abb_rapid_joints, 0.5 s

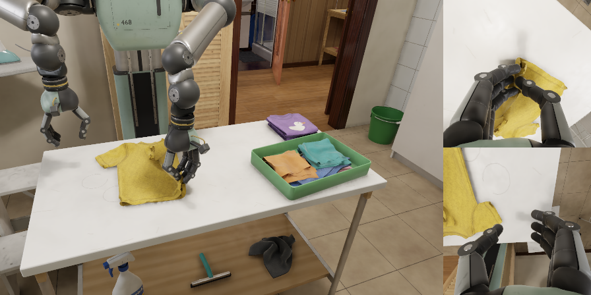R joints 115 52 -126 119 -68 6 -117, 457 -283 919, 0 1 -100, 0 -100 -1, 49, tips 0 -35 145, 23 32 147, 0 32 147, -23 32 147. L joints 92 -4 -117 47 -63 20 -102, 664 -9 859, 6 -10 -99, 37 -92 11, 0, tips 0 5 142, 23 -4 144, 0 -12 147, -23 -4 144. Torso joints 733. Base. Camera 1362 -164 1374, -80 32 -51, 35 94 3
T_ROB_R: MoveAbsJ [115.0,51.8,-126.4,118.6,-68.4,5.8,-117.0], vmax, fine, tool0;
T_ROB_R: g_MoveTo 49.3;
T_ROB_R: Set_thumb [0.0,-34.6,145.1];
T_ROB_R: Set_index [23.0,32.4,146.6];
T_ROB_R: Set_middle [0.0,32.4,146.8];
T_ROB_R: Set_ring [-23.0,32.4,146.8];
T_ROB_L: MoveAbsJ [91.7,-3.5,-117.0,47.5,-63.3,19.7,-102.0], vmax, fine, tool0;
T_ROB_L: g_MoveTo 0.0;
T_ROB_L: Set_thumb [0.0,5.3,141.8];
T_ROB_L: Set_index [23.0,-3.6,144.2];
T_ROB_L: Set_middle [0.0,-12.0,147.0];
T_ROB_L: Set_ring [-23.0,-3.7,143.6];
Set_torso [733.1];
Set_base [0.0,0.0,0.0];

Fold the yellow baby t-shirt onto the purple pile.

T_ROB_R: g_MoveTo 48.9;
T_ROB_R: Set_thumb [0.0,-35.1,145.1];
T_ROB_R: Set_index [23.0,32.1,146.6];
T_ROB_R: Set_middle [0.0,32.1,146.8];
T_ROB_R: Set_ring [-23.0,32.1,146.8];
T_ROB_L: MoveAbsJ [88.9,-5.4,-114.5,43.4,-63.2,17.4,-93.0], vmax, fine, tool0;
T_ROB_L: Set_thumb [0.0,0.0,139.6];
T_ROB_L: Set_index [23.0,-3.5,144.3];
T_ROB_L: Set_middle [0.0,-3.6,143.6];
T_ROB_L: Set_ring [-23.0,-3.8,143.6];
Set_base [0.0,0.1,0.0];
